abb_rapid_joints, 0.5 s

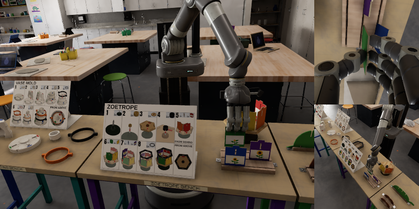R joints -24 42 -3 90 -15 46 19, 664 228 179, 16 -1 -99, 98 -11 16, 0, tips 0 -11 176, 30 11 178, 0 10 178, -30 9 178. Torso joints 884. Base. Camera 1516 -49 673, -91 -5 -40, -2 100 -7
MoveAbsJ [-24.2,42.1,-2.7,90.5,-14.9,45.6,18.9], vmax, fine, tool0;
g_MoveTo 0.0;
Set_thumb [0.0,-11.1,175.8];
Set_index [30.3,10.7,178.3];
Set_middle [0.0,10.0,178.3];
Set_ring [-30.3,9.4,177.9];
Set_torso [883.7];
Set_base [0.0,0.0,0.0];

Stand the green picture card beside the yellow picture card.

MoveAbsJ [-13.5,27.3,10.8,112.7,-18.7,26.1,-10.3], vmax, fine, tool0;
Set_thumb [0.0,3.1,169.4];
Set_index [30.3,2.7,174.3];
Set_middle [0.0,1.0,174.3];
Set_ring [-30.3,2.6,175.1];
Set_base [0.1,0.0,0.0];
